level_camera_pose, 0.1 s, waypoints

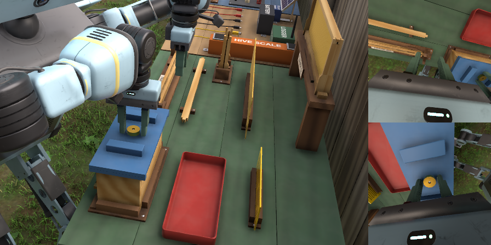R -74 549 759, 0 100 0, -99 0 13, 38. L 30 498 983, 1 100 0, -16 0 -99, 44. Base. Camera 698, 4 57 82, 100 -8 0
R481637440500600500401500513038 L507624496501600500484500401044 B500500500

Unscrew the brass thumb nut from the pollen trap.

R481637440500600500431500572038 L507625496
